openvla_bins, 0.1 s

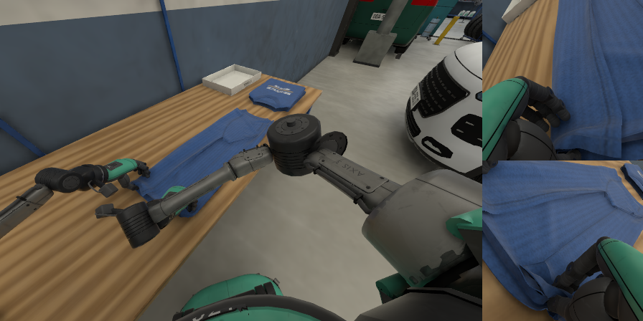R -193 154 516, -2 61 79, 15 -78 61, 0, tips 16 37 125, 22 52 126, 6 52 125, -13 47 122, -28 49 109. L -360 73 580, 2 55 83, -32 79 -52, 36, tips 15 -22 124, 21 -72 125, 4 -72 125, -13 -73 122, -28 -75 110. Base. Head -15 42. Camera 509, 3 -67 -74

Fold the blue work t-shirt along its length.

128 128 128 128 128 128 0 128 128 128 128 128 128 128 128 128 128 128 128 128 128 128 128 127 129 131 129 127 74 128 128 128 128 128 128 128 128 128 128 128 128 128 128 128 128 128 128 128 128
